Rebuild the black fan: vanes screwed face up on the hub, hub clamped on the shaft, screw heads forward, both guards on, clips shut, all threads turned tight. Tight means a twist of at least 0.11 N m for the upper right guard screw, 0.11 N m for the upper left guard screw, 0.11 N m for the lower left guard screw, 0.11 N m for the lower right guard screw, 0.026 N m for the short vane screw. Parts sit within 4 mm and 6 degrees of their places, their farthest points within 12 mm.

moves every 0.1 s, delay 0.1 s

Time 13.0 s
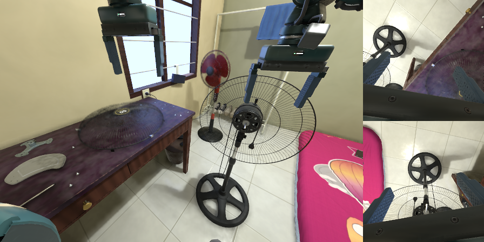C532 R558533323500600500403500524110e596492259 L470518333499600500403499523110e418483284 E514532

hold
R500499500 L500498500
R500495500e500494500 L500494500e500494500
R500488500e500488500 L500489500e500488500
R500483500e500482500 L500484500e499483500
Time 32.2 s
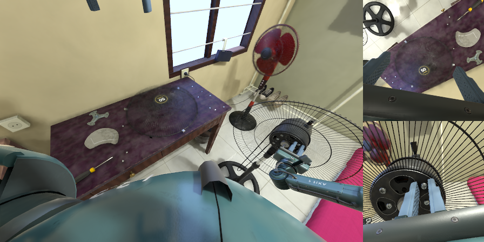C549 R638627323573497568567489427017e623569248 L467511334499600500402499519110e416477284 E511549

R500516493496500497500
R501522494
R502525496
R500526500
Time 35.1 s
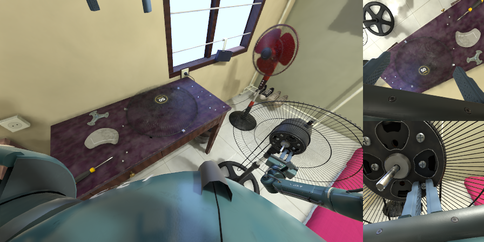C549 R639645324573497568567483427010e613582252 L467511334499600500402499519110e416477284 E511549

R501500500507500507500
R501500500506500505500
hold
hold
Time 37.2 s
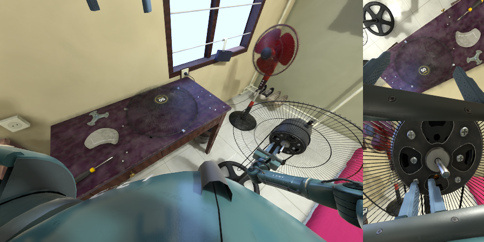C549 R626646334574497567566482427017e605586259 L467511334499600500402499519110e416477284 E511549

hold
hold
R500500500
R501500502
R503499503
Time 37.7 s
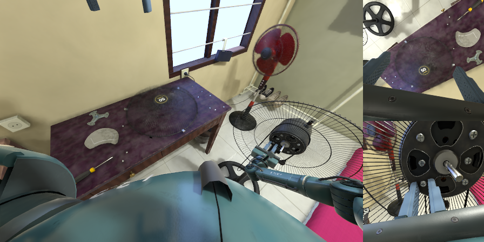C549 R625645336574497568566482427017e605586260 L467511334499600500402499519110e416477284 E511549

R504499504
R504500504
R504500504
R500500500
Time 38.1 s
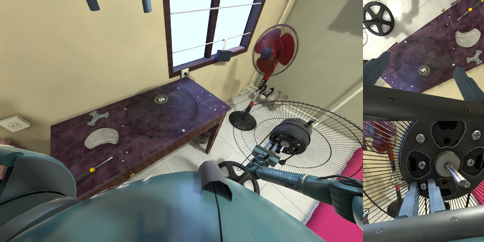C549 R626645337574497568566482427017e604586261 L467511334499600500402499519110e416477284 E511549

hold
hold
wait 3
R501501500
R501501501500500500483
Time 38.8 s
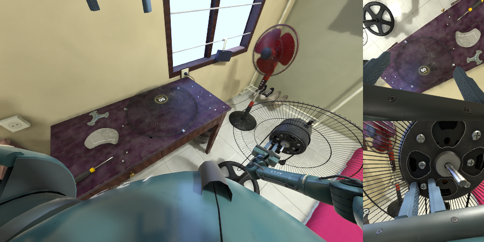C549 R626645337574497568566482427017e604586260 L467511334499600500402499519110e416477284 E511549

hold
hold
hold
R501501500500500501500
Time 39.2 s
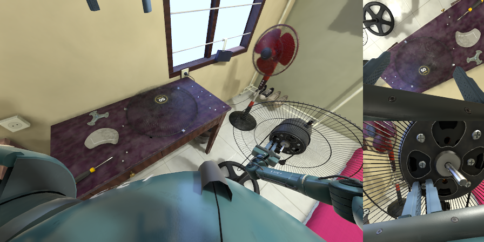C549 R626645337574497568566483427010e604586261 L467511334499600500402499519110e416477284 E511549

R501501500504500504500
R501501500507500507500
R501501500506500506500
hold
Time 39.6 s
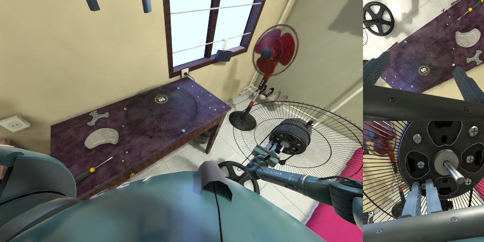C549 R626645337574497568567490427010e604586260 L467511334499600500402499519110e416477284 E511549

hold
R501501501500500501510
R501501501500500501507
hold
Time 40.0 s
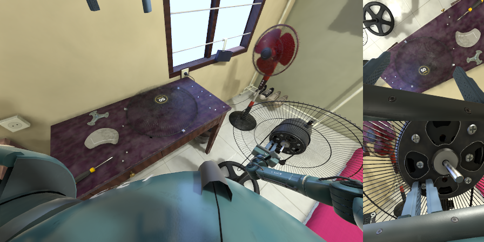C549 R626645337574497568567492426015e604586260 L467511334499600500402499519110e416477284 E511549

R500500502
hold
hold
hold
R490500492
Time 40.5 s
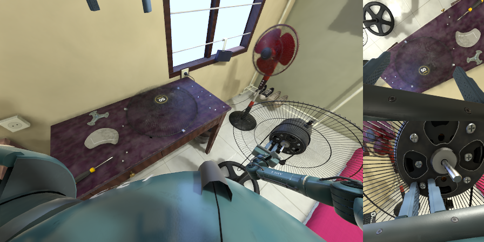C549 R626645337574498568567492426017e605586260 L467511334499600500402499519110e416477284 E511549

R478500482
R467500471500499501500
R462497468499496501507
R462491474496490502500
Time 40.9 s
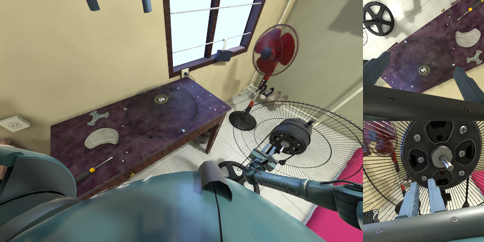C549 R618645330573498568568493427017e606587257 L467511334499600500402499519110e416477284 E511549

R465484484493483504500
R469477495490476506500e533465489
R470471502489471506500
R470468505488468505500
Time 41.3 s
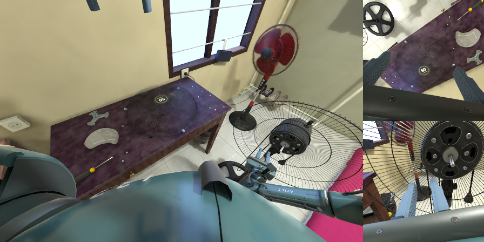C549 R605641323560507580580491441024e616579252 L467511334499600500402499519110e416477284 E511549

R469467504489466504500
R469466503490465502500
R468465502491465500500
R467463501492465498500
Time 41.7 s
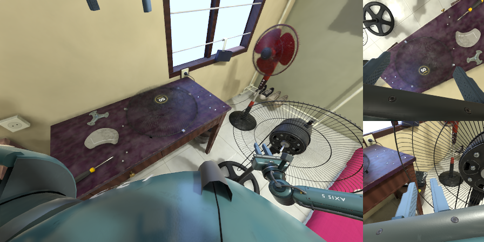C549 R590626324512526596599491490024e629559242 L467511334499600500402499519110e416477284 E511549

R466462500493465497500
R466461498493465495500
R467461497493466494500
R471464497494470494500
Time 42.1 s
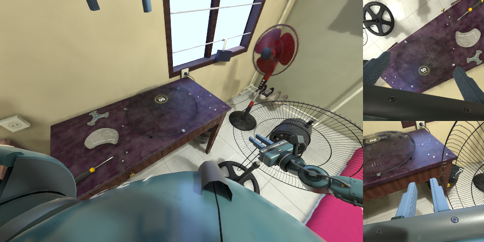C549 R576610324467538587591488540024e633546230 L467511334499600500402499519110e416477284 E511549

R476469498495476495500
R478471498495479495500
R474466497494477494500e499483513
R469458496492473493500e498487517
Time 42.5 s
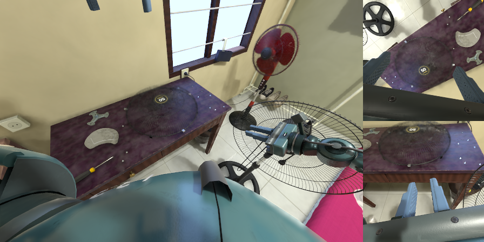C549 R566598323443547568571486569024e634536231 L467511334499600500402499519110e416477284 E511549

R467454495490473493500
R466451495489474495500
R470457495490478496500
R476465496491483498500
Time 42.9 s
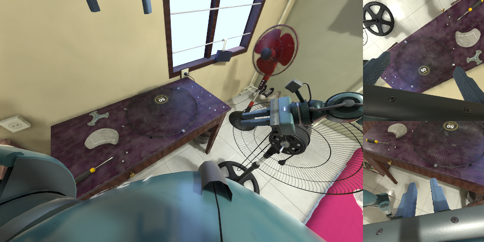C549 R552578321428561533536493593024e631529242 L467512334499600500402499519110e416477284 E511549

R485478497494490499500
R495492499498496500500
R500499500
hold
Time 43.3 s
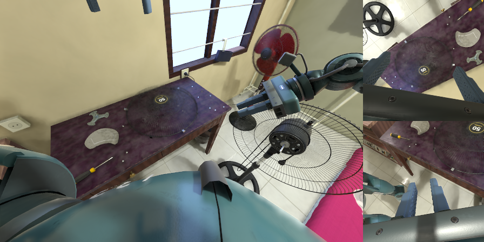C549 R545568320425565515520501598024e628524250 L467512334499600500402499519110e416477284 E511549

hold
L500501501
L501503502500502500500
L501506504500505500500
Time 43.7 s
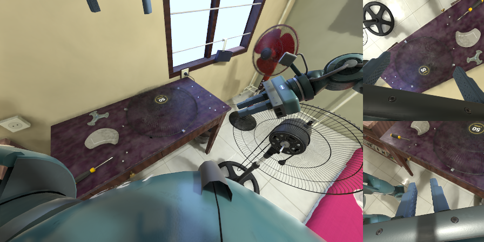C549 R545568320425564515520500598024e628525250 L467512335499600500402499519110e416477284 E511549

L502510507500509500500
L503515511501512500500
L504520514501514499500e497514516
Re499497500 L505523515501517499500e496518519
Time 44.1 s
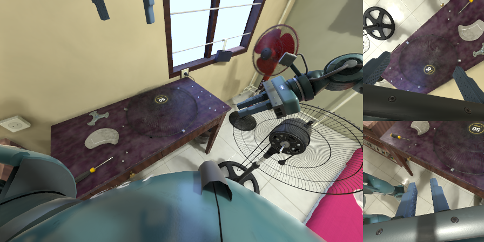C549 R545568320425564515520500598024e628525250 L467516337499600500405499531110e416479287 E511549

L505527517501521499500e496520520
L505530519502524499500e496521520
L506534520502526498500e495524521
L507537521503527497500e494528522
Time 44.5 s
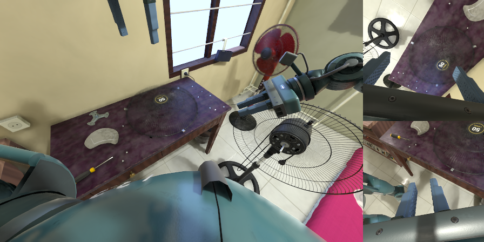C549 R545568320425564515520500598024e628523250 L470528345501600502421500561110e414487295 E511549

L507539521504529497500e493531521
L506541521505531497500e492534520
L505543520506532497500e491536518
L504544520507533497500e490540516
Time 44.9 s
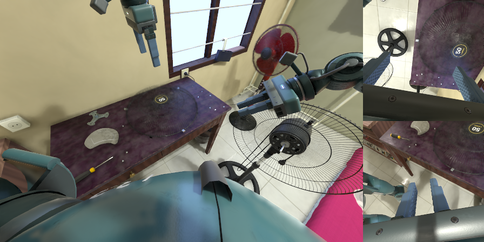C549 R545568320425564515520500598024e628523250 L473543353507600505449499586110e411499304 E511549

L503544520508533497500e489541513
L501545520510533497500e488543510
L499545519512532498500e487543506
L496544517513532499500e486543502
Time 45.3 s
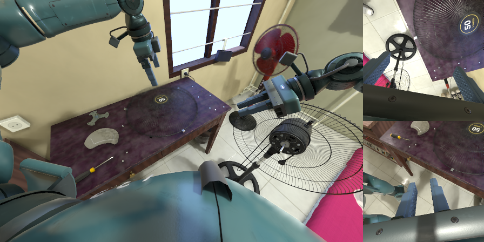C549 R545568320425564515520500598024e628523250 L474564363516598513501487599110e407517310 E511549

L493542516514532500500e485542498
L490541515515531502500e485541495
Re500499499 L487539514516529503500e486539492
L483537513516527505500e486537489
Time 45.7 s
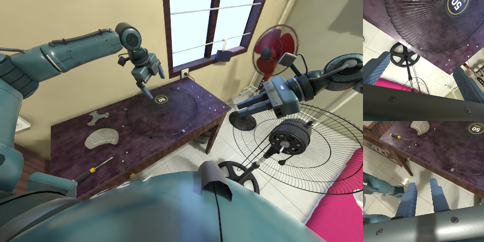C549 R545568320425564515520500598024e628524250 L471582370523594524545468584110e401535310 E511549

L480535511516526507500e485534486
L478532510517526509500e485529484
L476530508517525511500e485527482
L475526507516523512500e487524482
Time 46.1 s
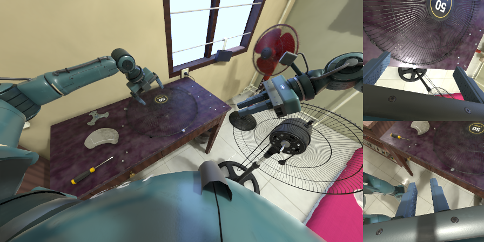C549 R545567320425564515520500598024e628523250 L462595374524590537575459551110e395549304 E511549

L474524505515521513500e487521481
L474521503514520514500e488517482
L474518502513518514500e488513482
L475515502511517514500e490512483
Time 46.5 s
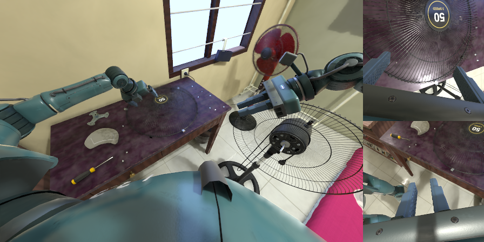C549 R545568320425564515520500598024e628523250 L453604376521586547592466521110e389558296 E511549

L477512501510515514500e491509485
L480510500509513513500e492507486
L483508499507512512500e493505488
L485507499506510510500e495505490
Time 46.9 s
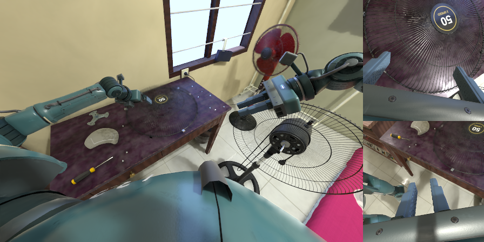C549 R545568320425564515520500598024e628523250 L442610377515581557599487492110e385562290 E511549

L488505500505508508500e496504492
L491503500503506506500
L494502499502503504500
L497501499501501502500
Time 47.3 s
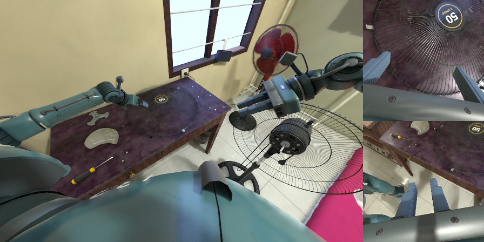C549 R545568320425564515520500598024e628523250 L438612377513579560598498482110e383563286 E511549

L500500500
hold
L500500500500500500500
L500500500
B501501502
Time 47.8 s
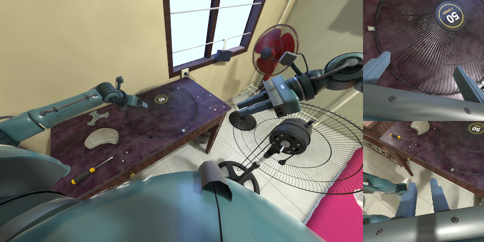C549 R545568320425564515520500598024e628523250 L437612376512579560598500481110e383563286 E511549

B503506506
B507512512
B510519519
B513525526
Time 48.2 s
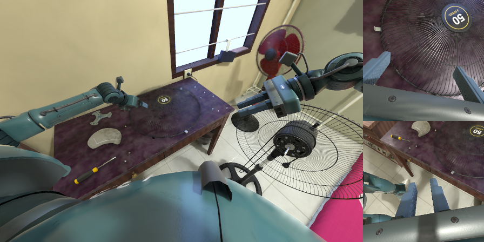C549 R545568320425564515520500598024e628523249 L437612376512579560598500481110e384563286 E511549

B516530531
B518533534
B518535536
B519536537
